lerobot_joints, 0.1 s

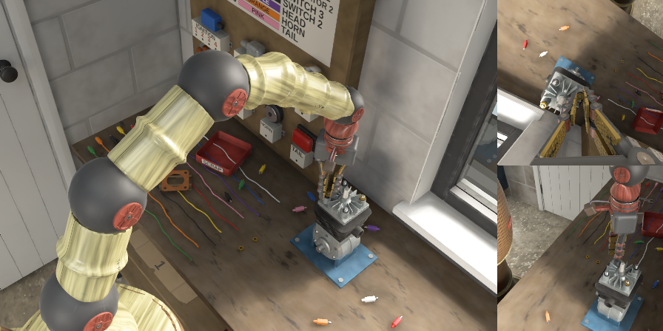R joints 30 25 28 76 1 50 -32, 600 -326 261, 2 0 -100, -3 100 0, 12. Torso joints 334. Base. Camera -320 -410 1306, 65 21 -73, 32 -95 2
{"j1.pos": 30.1, "j2.pos": 24.8, "j3.pos": 27.8, "j4.pos": 76.4, "j5.pos": 0.7, "j6.pos": 49.8, "j7.pos": -32.0, "grip.pos": 9, "t1.pos": 334.1, "forward.pos": 0.0, "left.pos": 0.0, "turn_left.pos": 0.0}

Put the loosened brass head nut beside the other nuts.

{"j1.pos": 30.1, "j2.pos": 24.9, "j3.pos": 27.7, "j4.pos": 76.2, "j5.pos": 0.8, "j6.pos": 50.7, "j7.pos": -61.7, "grip.pos": 6, "t1.pos": 334.1, "forward.pos": 0.1, "left.pos": 0.0, "turn_left.pos": 0.0}
